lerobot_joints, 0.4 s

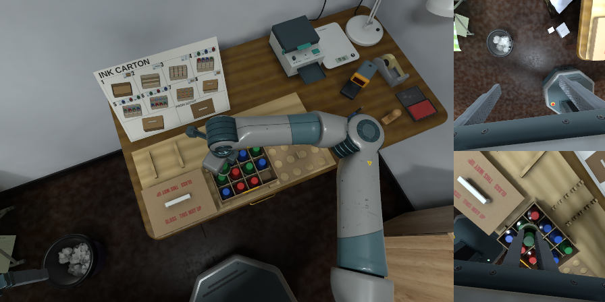R joints 90 41 -81 110 -88 98 38, 571 -194 169, 1 0 -100, 51 -86 0, 24. L joints 107 65 -81 112 106 -109 50, 498 393 299, 0 0 -100, 0 -100 0, 128. Torso joints 594. Base. Camera 358 -89 993, 28 -16 -95, -48 -88 1
{"right_j1.pos": 89.7, "right_j2.pos": 40.8, "right_j3.pos": -80.7, "right_j4.pos": 109.8, "right_j5.pos": -87.8, "right_j6.pos": 98.1, "right_j7.pos": 38.1, "right_grip.pos": 19, "left_j1.pos": 106.8, "left_j2.pos": 65.2, "left_j3.pos": -81.0, "left_j4.pos": 112.2, "left_j5.pos": 106.4, "left_j6.pos": -109.3, "left_j7.pos": 50.4, "left_grip.pos": 100, "t1.pos": 594.4, "forward.pos": 0.0, "left.pos": 0.0, "turn_left.pos": 0.0}

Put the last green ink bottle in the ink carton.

{"right_j1.pos": 88.6, "right_j2.pos": 57.2, "right_j3.pos": -79.4, "right_j4.pos": 121.4, "right_j5.pos": -85.8, "right_j6.pos": 98.3, "right_j7.pos": 27.6, "right_grip.pos": 0, "left_j1.pos": 106.8, "left_j2.pos": 65.1, "left_j3.pos": -81.1, "left_j4.pos": 112.3, "left_j5.pos": 106.3, "left_j6.pos": -109.3, "left_j7.pos": 50.4, "left_grip.pos": 100, "t1.pos": 594.8, "forward.pos": 0.0, "left.pos": -0.2, "turn_left.pos": 0.0}
